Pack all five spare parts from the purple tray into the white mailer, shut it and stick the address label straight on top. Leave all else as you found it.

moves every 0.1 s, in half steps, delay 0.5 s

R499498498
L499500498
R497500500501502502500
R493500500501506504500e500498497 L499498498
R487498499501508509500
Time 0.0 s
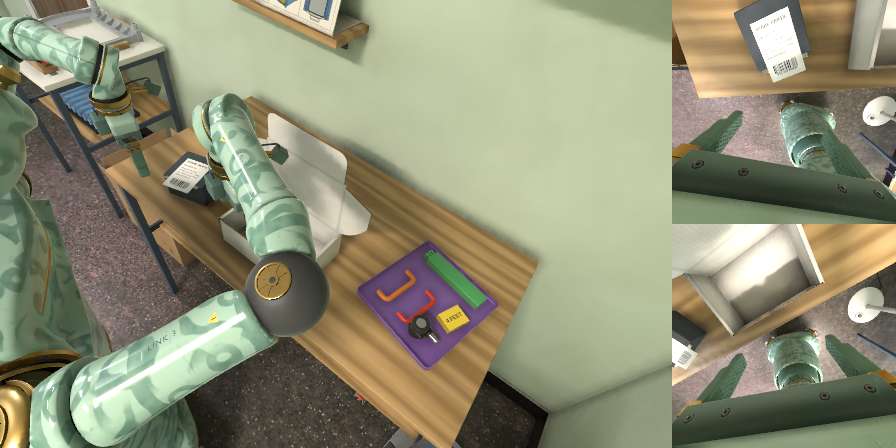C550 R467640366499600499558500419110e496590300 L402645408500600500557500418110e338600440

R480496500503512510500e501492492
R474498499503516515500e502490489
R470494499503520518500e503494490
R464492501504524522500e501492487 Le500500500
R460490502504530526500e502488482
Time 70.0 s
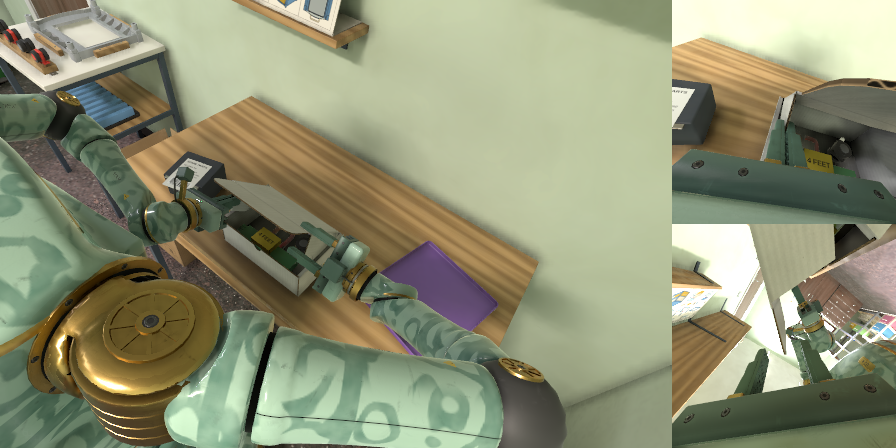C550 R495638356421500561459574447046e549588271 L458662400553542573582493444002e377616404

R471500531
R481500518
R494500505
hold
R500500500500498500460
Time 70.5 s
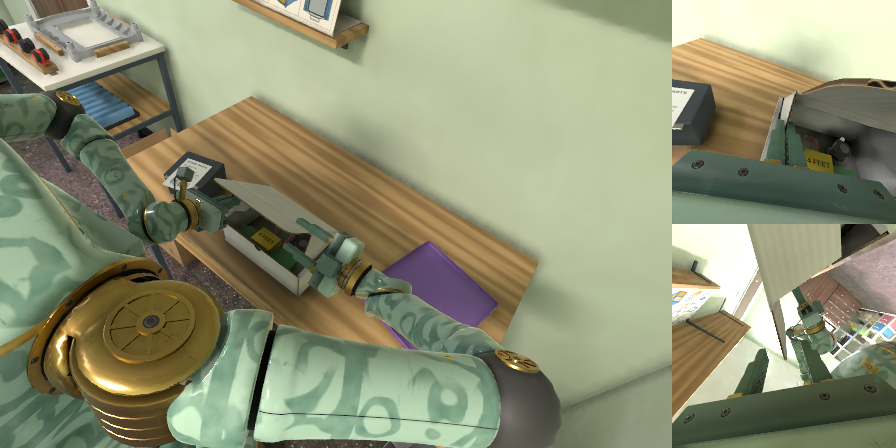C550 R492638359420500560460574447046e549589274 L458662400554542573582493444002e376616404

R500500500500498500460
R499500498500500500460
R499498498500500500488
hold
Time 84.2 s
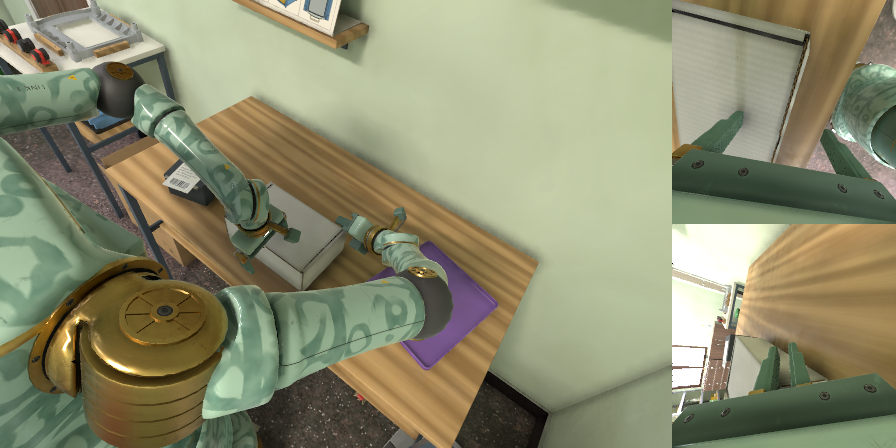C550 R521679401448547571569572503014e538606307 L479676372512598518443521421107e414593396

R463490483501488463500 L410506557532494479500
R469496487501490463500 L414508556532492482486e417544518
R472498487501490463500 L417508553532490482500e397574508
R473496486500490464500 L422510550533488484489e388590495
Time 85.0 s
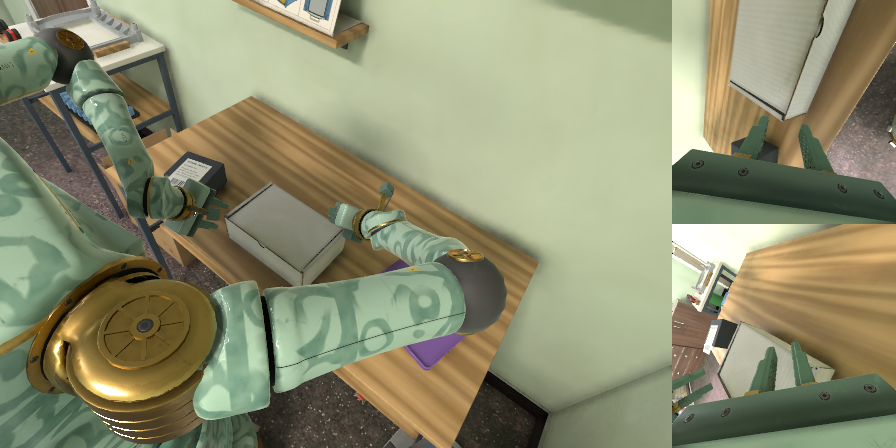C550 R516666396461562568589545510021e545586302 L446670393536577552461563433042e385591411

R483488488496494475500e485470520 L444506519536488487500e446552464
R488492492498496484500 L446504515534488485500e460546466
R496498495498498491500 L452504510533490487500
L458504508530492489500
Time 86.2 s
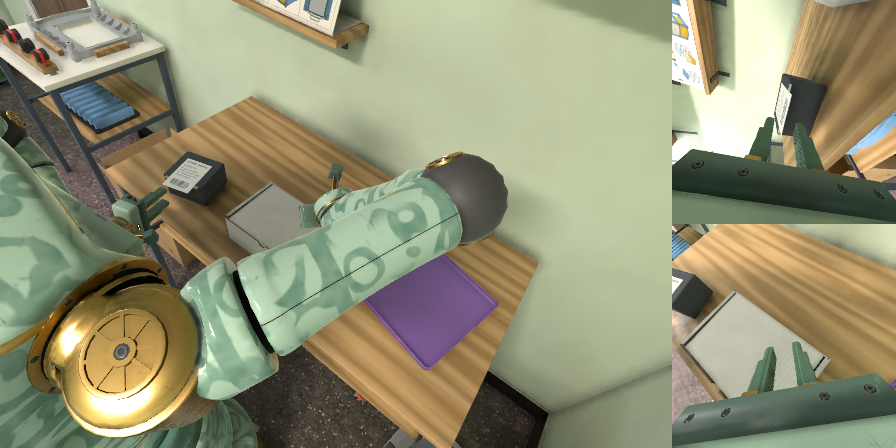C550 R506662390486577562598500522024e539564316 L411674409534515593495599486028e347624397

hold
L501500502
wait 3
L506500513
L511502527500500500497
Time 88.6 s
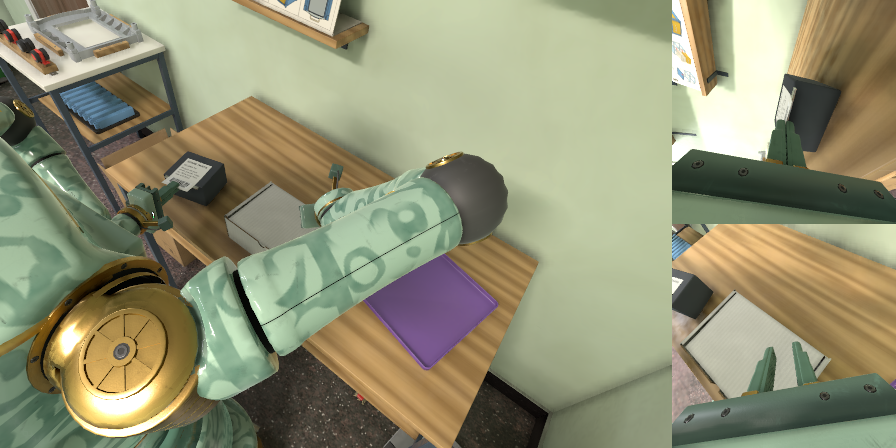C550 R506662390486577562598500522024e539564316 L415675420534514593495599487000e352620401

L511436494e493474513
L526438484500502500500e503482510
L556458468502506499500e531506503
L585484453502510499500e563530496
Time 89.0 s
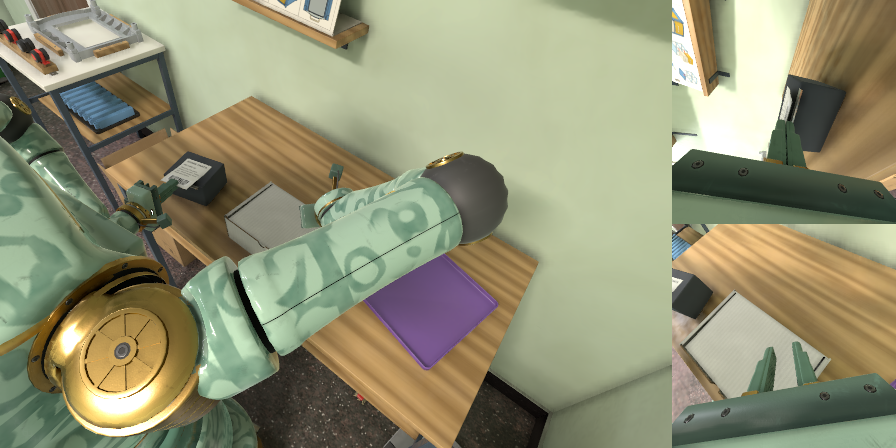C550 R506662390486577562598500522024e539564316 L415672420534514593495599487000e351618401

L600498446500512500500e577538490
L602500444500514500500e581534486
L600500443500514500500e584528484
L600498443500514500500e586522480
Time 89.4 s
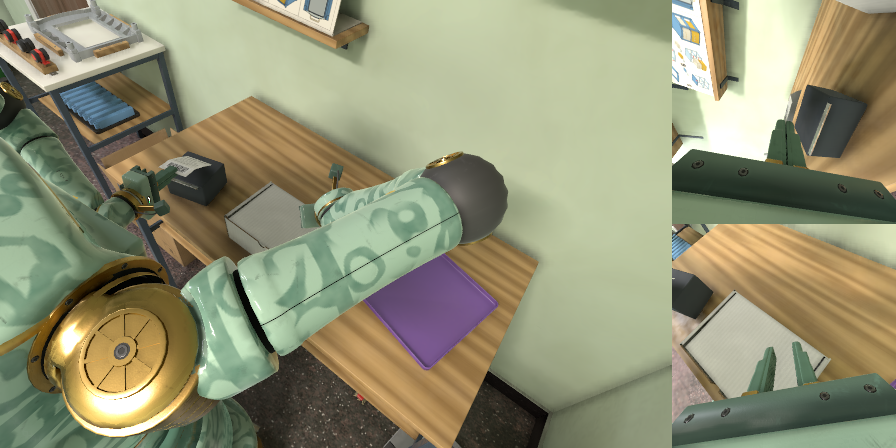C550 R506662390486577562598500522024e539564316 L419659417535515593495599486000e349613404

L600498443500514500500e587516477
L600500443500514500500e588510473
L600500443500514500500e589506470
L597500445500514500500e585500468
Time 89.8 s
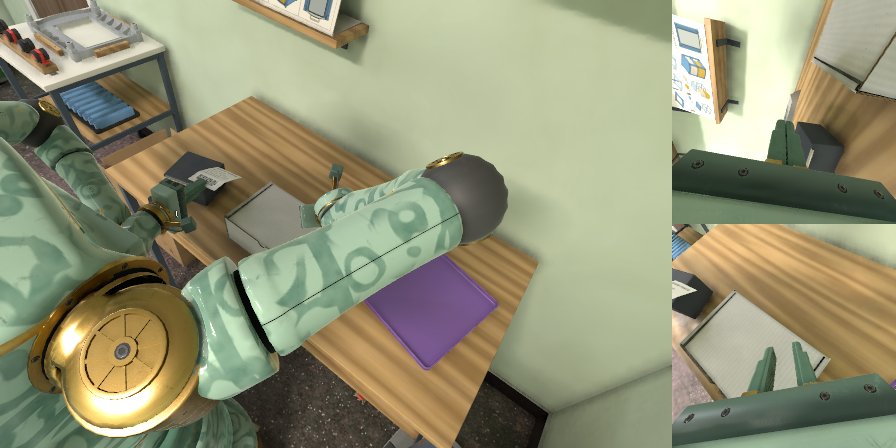C550 R506662390486577562598500522024e539564316 L440658406543514589494599487000e365620402

L587512451500512500500e575498466
L570526459500510500500e562500463
L541540475500508500500e537506470
L517546489e519510479
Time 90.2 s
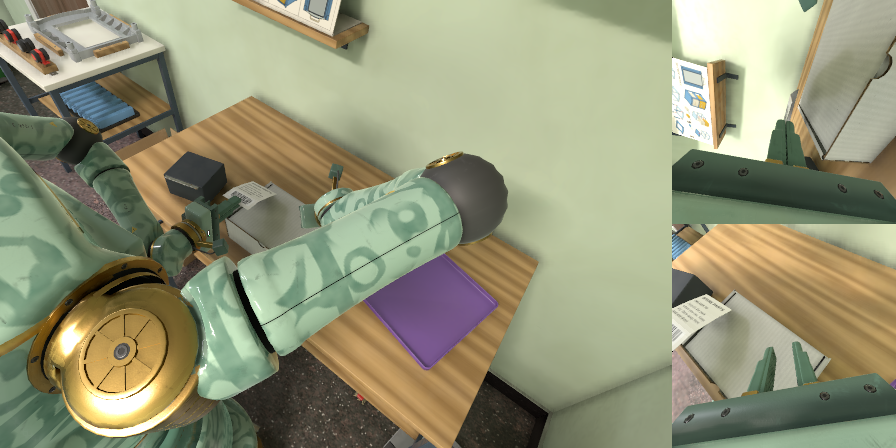C550 R506662390486577562598500522024e539564316 L460658395551514585493599488000e384625396

L503538498e507508487
L498524501e502504493
L497510500
hold
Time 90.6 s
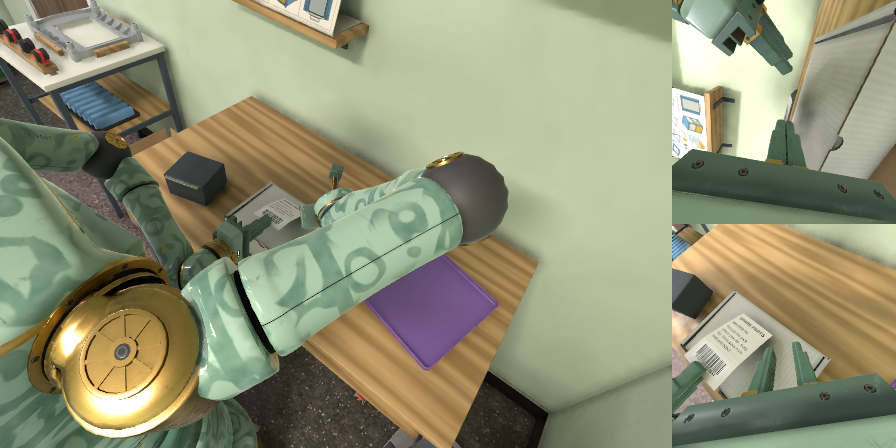C550 R506662390486577562598500522024e539564316 L480662384558513580492599489000e400625388

hold
L500500500
R497500500
R483506511
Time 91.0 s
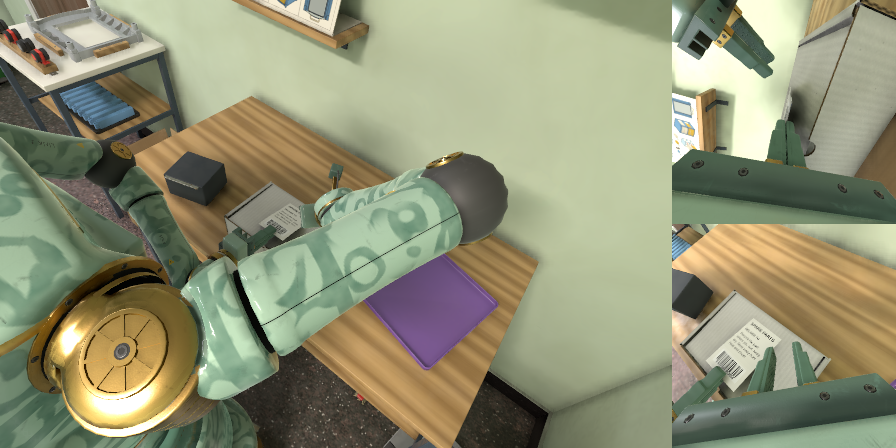C550 R506662390486577562598500522024e539564316 L481669383559514580492599489000e403627384

R463512524e490526523
R442522539e483548537
R431530545e478560540
R443536535e481564531
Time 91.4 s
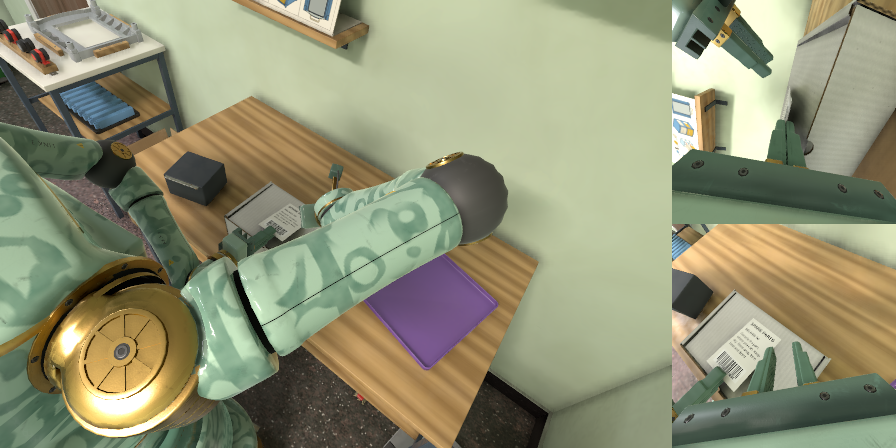C550 R506662390486577562598500522024e539565316 L481669383559514580492599489000e403627384

R468538518e492558512
R488530504
R498518501
R500508500
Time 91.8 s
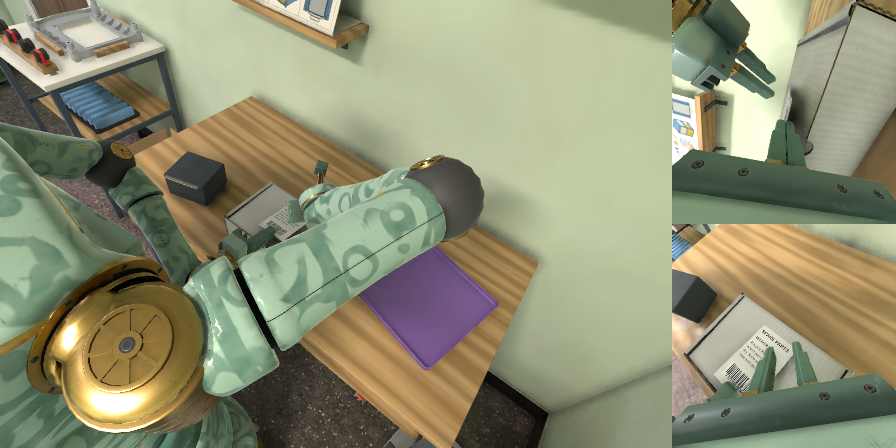C550 R497666397486577562597500522024e536570321 L481670383559514580492599489000e403627384

R500508500
R500508500500500500500
hold
hold
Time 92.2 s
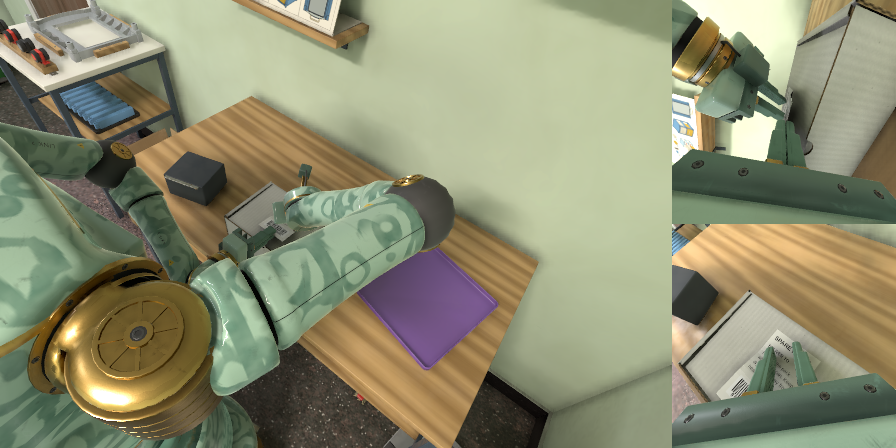C550 R491672400486577562597500522024e533581325 L481669383559514580492599489000e403627384

L499498498500500500510
hold
R500508500
hold
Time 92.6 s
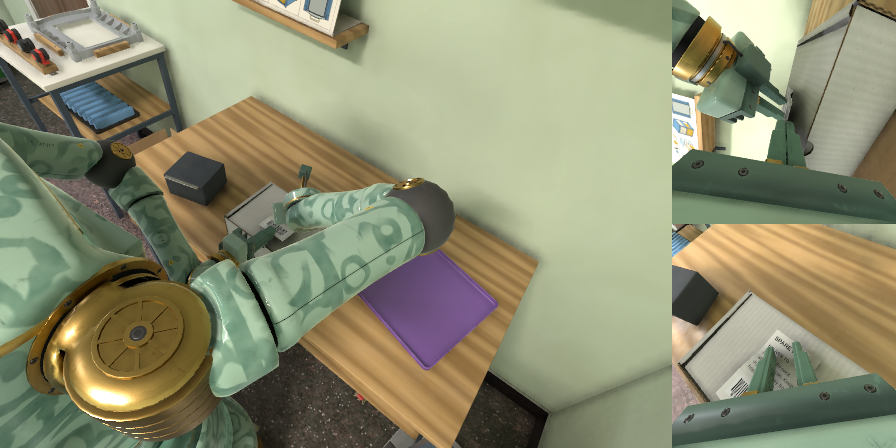C550 R491673400486576563597500522024e534582325 L481669383559514580492599489000e403627384

hold
L498500497
L493500491
L485500481
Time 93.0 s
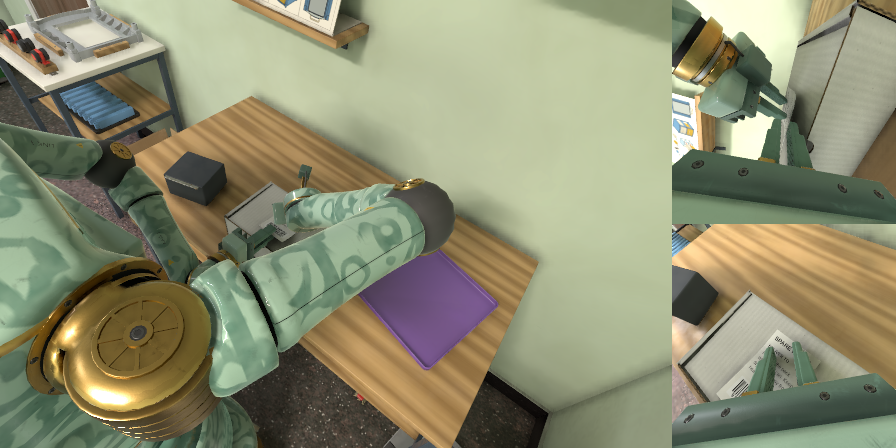C550 R491673400486576563597499522024e534583324 L481669383559514580492599489010e403627384

L478500472
L471500464
L468502464500500500512
L465512479e479516493
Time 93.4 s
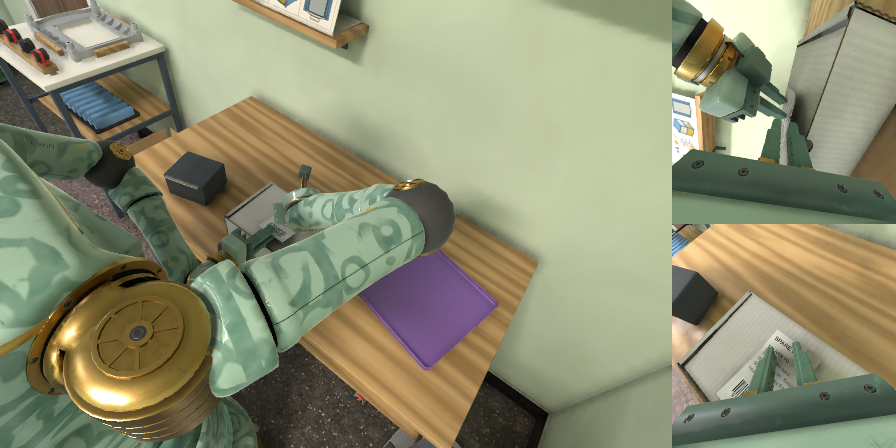C550 R491673400486576563597499522024e534583324 L480669382559514580492599489010e403627384

L467520501500500500511e481506502
L475522517e485500510
L488518523
L497508518
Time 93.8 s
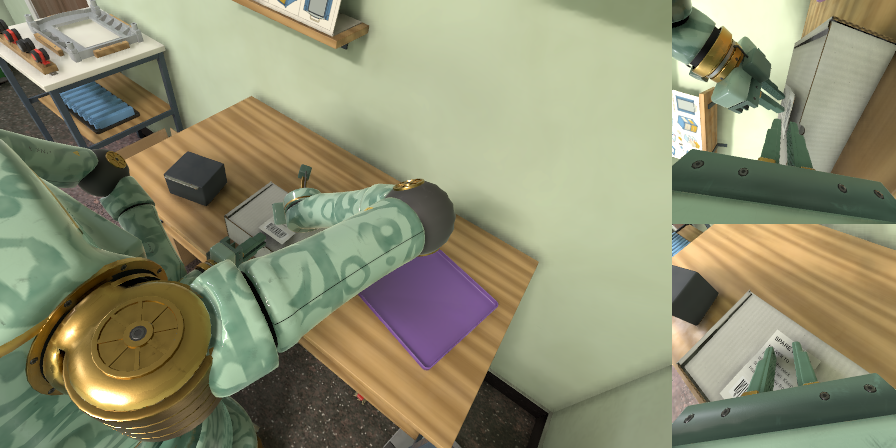C550 R491673400486576563597499522024e534583324 L476669377559514580492599489010e400631382

L503502510
hold
hold
hold
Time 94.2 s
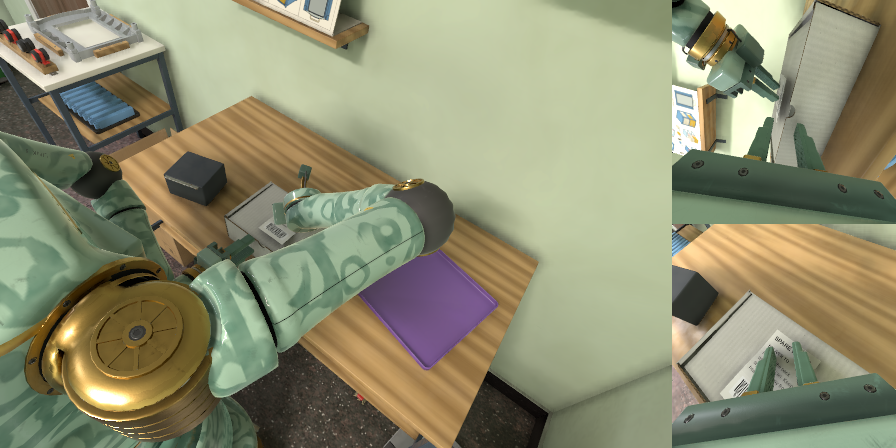C550 R491673400486576563597499522024e534583324 L469673376559514579492599488030e395634382

R496508495
R491508489
R481508477
R475508466
R476510463
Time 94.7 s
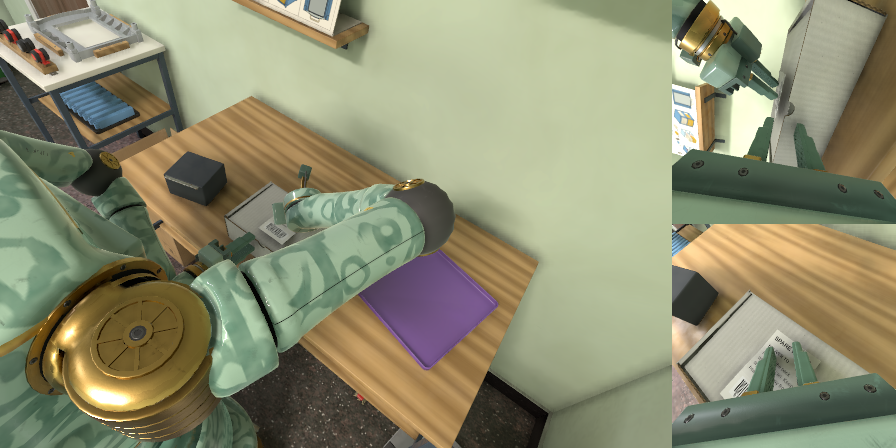C550 R491673400486576563597499522024e534583324 L469674378559514579492599488030e395633384

R472510461
R472510461
R472510461
R472510461
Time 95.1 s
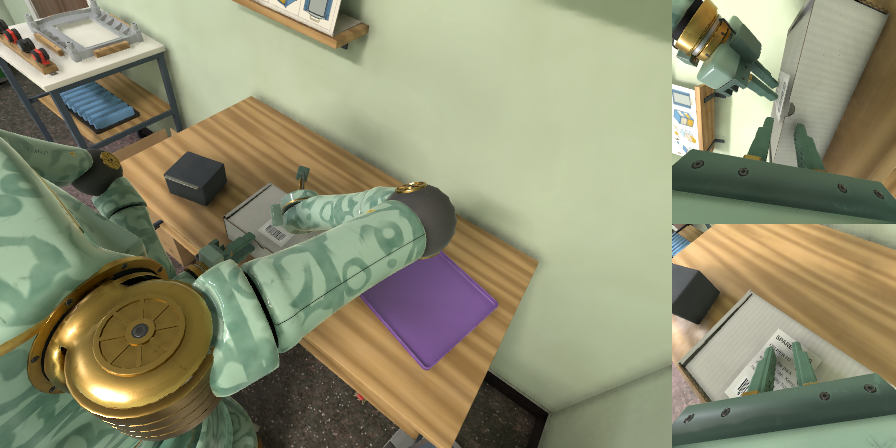C550 R489673399486576564597499522024e535584323 L469674378559514579492599488030e395633384

R473510463
R479510468
R486510476
R490510485
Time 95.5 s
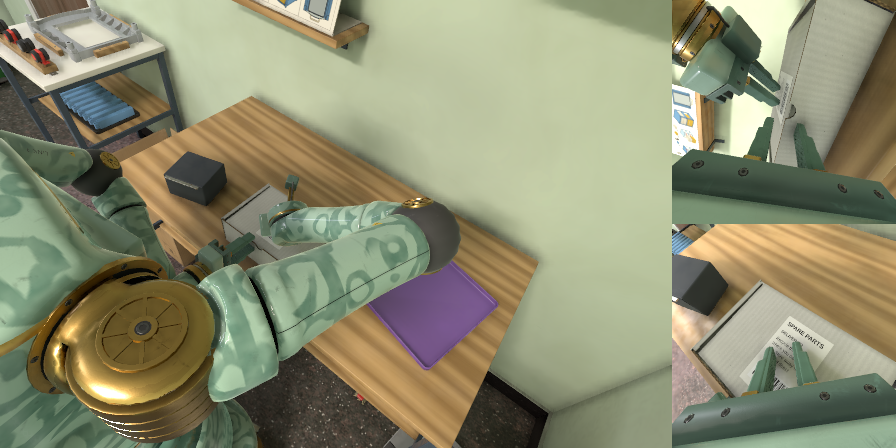C550 R484673392487575564598499522024e536587320 L469674378559515579491599488030e395633384

hold
hold
hold
R499490493
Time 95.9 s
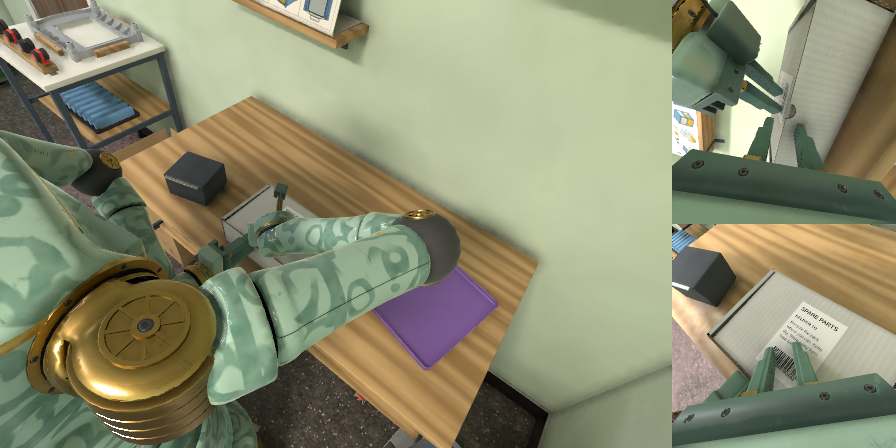C550 R480673386487575564598499522024e537590318 L469674378559515579491599488030e395633383

R506468488496500501510 L496498501502500499506
R534452473498500501500 L460494491
R562452453498500501513e546462417 L421488481500500500514
R577460439e550482383 L405478499
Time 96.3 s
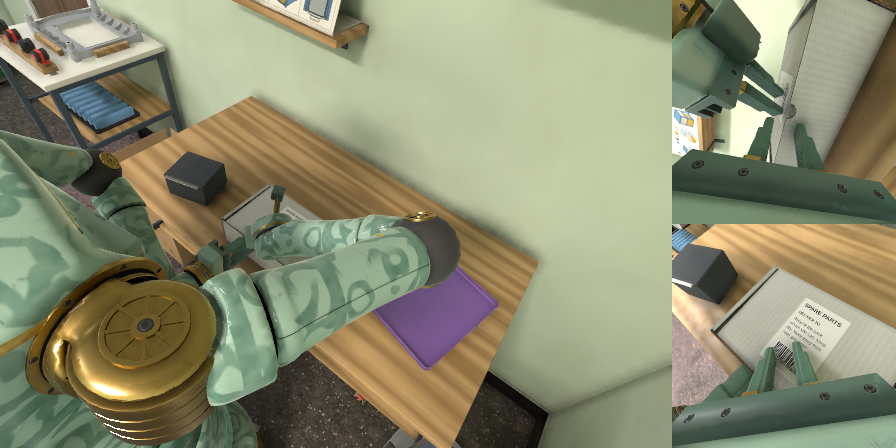C550 R479673385487576564598499522025e537591318 L469674378559514579491599488030e395633383

R578468438500500500505e541494372 L412474522
R567478452e526492398 L445482521
R545486469e512492434 L481492508
R522494483e505496465
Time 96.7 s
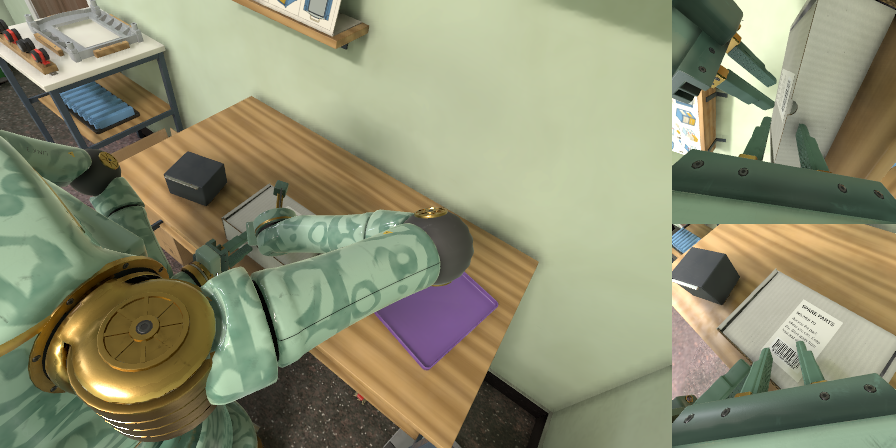C550 R480669383486577563597499522035e540585314 L468674378559514580492599489036e392634384

R508498494
hold
hold
hold
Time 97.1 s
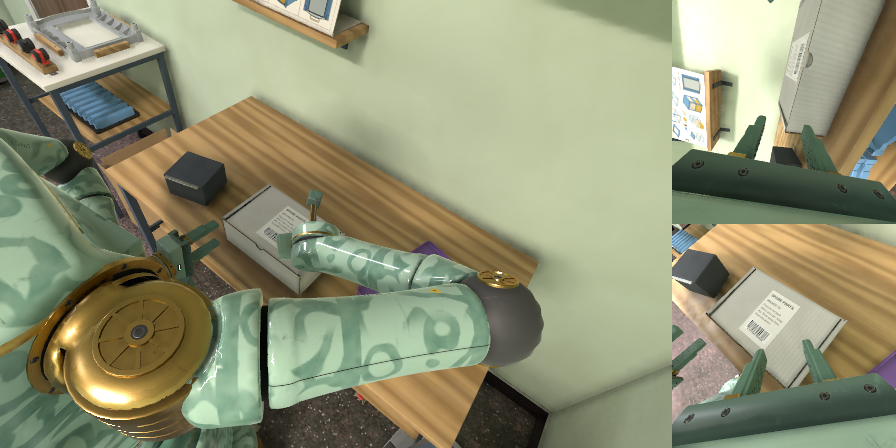C550 R498660369486577563597500522051e549582290 L449669379559514579492599489050e378633390

hold
hold
hold
hold
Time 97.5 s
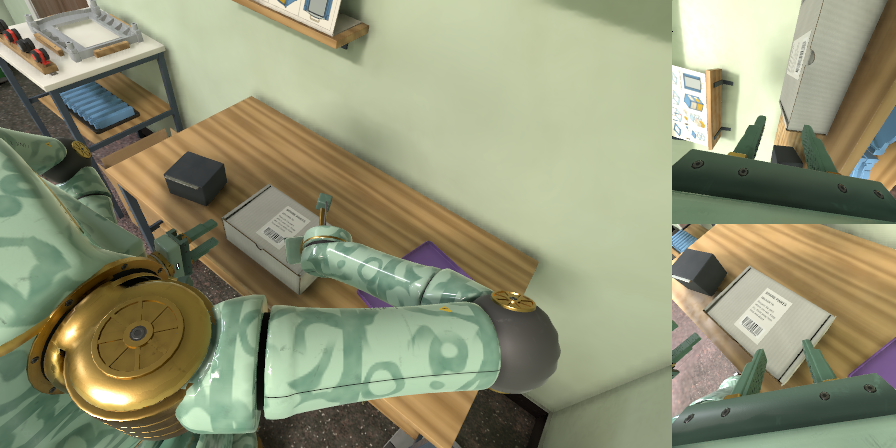C550 R500659367486577563597500522051e550581285 L448669380559514580492599489050e378633390

hold
hold
hold
hold
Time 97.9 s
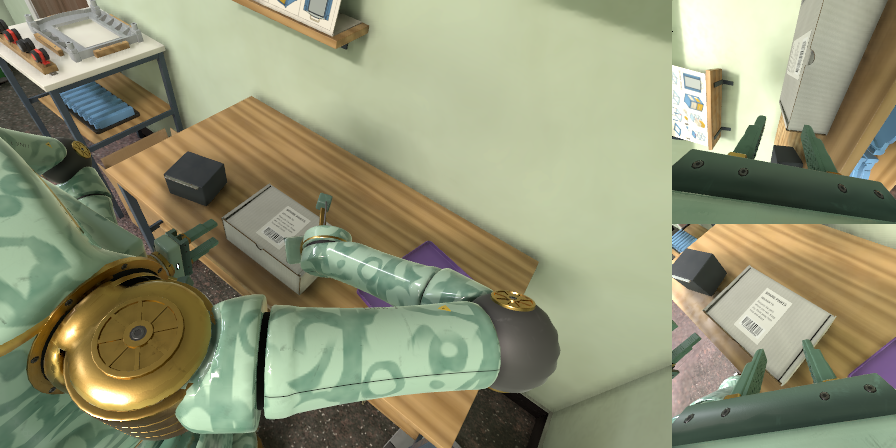C550 R500659367486577563598500522051e550581285 L448669379559514580492599489050e378633390

hold
hold
hold
hold
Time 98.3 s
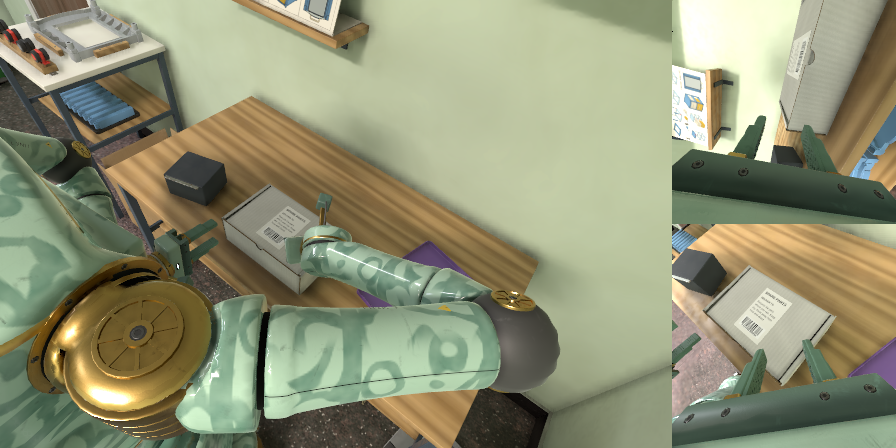C550 R500659367486577563598500522051e550581285 L448669379559514580492599489050e378633390

done
